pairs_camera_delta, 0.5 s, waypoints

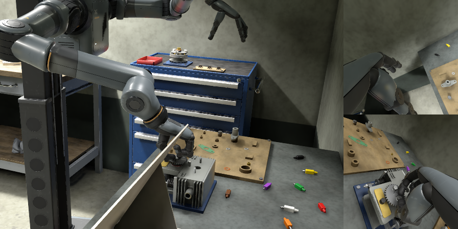R 13 122 1000, -1 94 35, 96 -9 27, 0, tips 17 36 108, 25 58 109, 6 44 75, -13 40 67. L 204 -284 1373, -4 95 32, -99 -7 7, 96, tips 17 13 122, 29 -106 123, 6 -107 125, -18 -107 121. Base. Camera 522, 4 -95 -32

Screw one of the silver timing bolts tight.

R: position x=+0 y=+2 z=+2 rotation rx=+0.6 ry=-8.9 rz=-3.3 thumb thumb_x=+2 thumb_y=+6 thumb_z=-3 index index_x=+0 index_y=-6 index_z=-4 middle middle_x=+0 middle_y=+0 middle_z=-3 ring ring_x=+0 ring_y=+0 ring_z=-3 | L: position x=+0 y=+1 z=-1 | base forward=+0 left=+0 turn_left=+0.0
